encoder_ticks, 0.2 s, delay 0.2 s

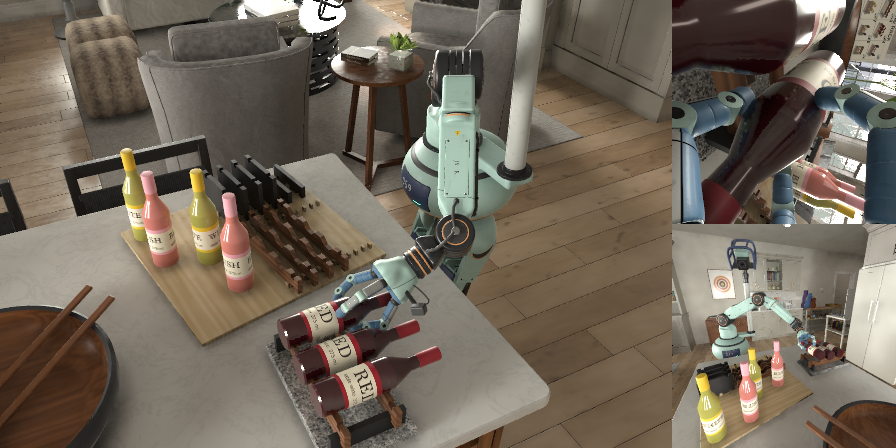R joints -56 55 74 -90 52 151, 563 508 114, 89 -4 -45, 38 -50 78, 56, tips 0 -35 146, 31 18 146, -33 17 146. Torso joints 320. Base. Camera 926 1261 954, -33 -73 -60, -90 43 -2
1408,2672,2885,1027,2638,3763,56,0,-35,146,31,18,146,-33,17,146,320,0,0,2048

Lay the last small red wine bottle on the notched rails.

1408,2683,2887,1013,2641,3782,42,-1,-4,133,-5,0,127,8,-3,121,320,0,0,2048
